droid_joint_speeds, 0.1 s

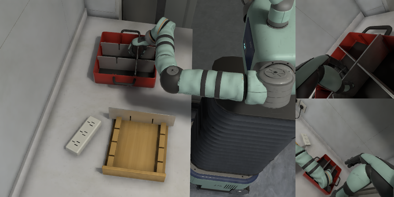R joints 147 62 -68 112 -116 128 -139, 349 -66 482, 0 0 -100, 100 0 0, 81, tips 13 -10 103, 18 89 104, 3 90 105. L joints 89 14 -76 83 68 -101 118, 538 -107 72, 6 2 -100, -100 5 -5, 18, tips 13 -24 105, 20 -54 105, 5 -55 105. Torso joints 183. Base. Camera 462 786 964, 0 -59 -81, -99 -10 7

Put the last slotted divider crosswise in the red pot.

[0.00, 0.00, 0.00, 0.00, 0.00, 0.00, 0.00, 0.00, 0.000, 0.000, 0.000, 0.000, 0.000, 0.000, 0.000, 0.000, 0.000, 0.16, 0.09, 0.17, 0.13, 0.28, -0.24, 0.03, 0.73, 0.000, 0.000, 0.000, 0.000, 0.000, 0.000, 0.000, 0.000, 0.000, 0.000, 0.000, 0.000, 0.00]
